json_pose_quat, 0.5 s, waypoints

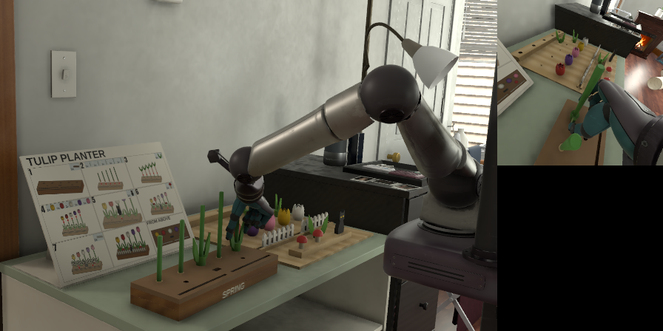R 501 179 95, 37 3 -93, 6 -100 0, 33, tips 15 13 125, 15 77 125, 6 45 62, -10 43 56, -22 42 50. Base. Camera -331 1245 495, 60 -78 -17, -79 -61 5
{"arm": {"position": [0.501, 0.179, 0.095], "rotation": [0.008, -0.981, -0.031, -0.191], "gripper": 0.033, "thumb": [0.015, 0.013, 0.125], "index": [0.015, 0.077, 0.125], "middle": [0.006, 0.045, 0.062], "ring": [-0.010, 0.043, 0.056], "little": [-0.022, 0.042, 0.050]}, "base": [0.000, 0.000, 0.000]}

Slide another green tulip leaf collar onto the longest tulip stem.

{"arm": {"position": [0.501, 0.179, 0.096], "gripper": 0.039, "thumb": [0.015, 0.008, 0.125], "index": [0.014, 0.083, 0.125], "middle": [0.006, 0.044, 0.063], "ring": [-0.010, 0.042, 0.056], "little": [-0.021, 0.041, 0.051]}}
